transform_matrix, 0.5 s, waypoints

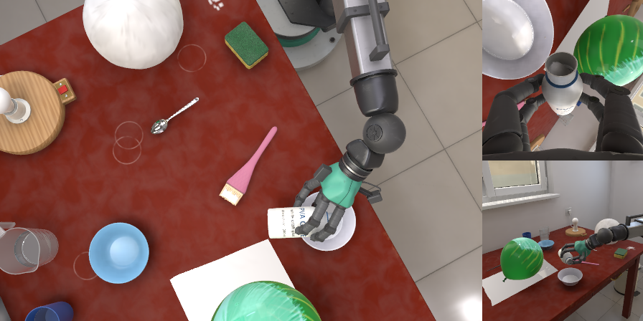R 449 716 887, 72 34 -60, 34 58 74, 49, tips 19 -33 146, 18 33 146, -18 33 146, -18 -34 146. Camera 563 642 1823, -6 -10 -99, -88 47 0
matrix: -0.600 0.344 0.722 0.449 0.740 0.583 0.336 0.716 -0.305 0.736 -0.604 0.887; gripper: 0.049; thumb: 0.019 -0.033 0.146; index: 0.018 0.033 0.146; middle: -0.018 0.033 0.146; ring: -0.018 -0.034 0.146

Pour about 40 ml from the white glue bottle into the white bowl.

matrix: -0.609 0.329 0.721 0.449 0.723 0.604 0.335 0.718 -0.326 0.725 -0.607 0.887; gripper: 0.035; thumb: 0.019 -0.015 0.142; index: 0.018 0.006 0.139; middle: -0.018 0.007 0.139; ring: -0.018 -0.007 0.139
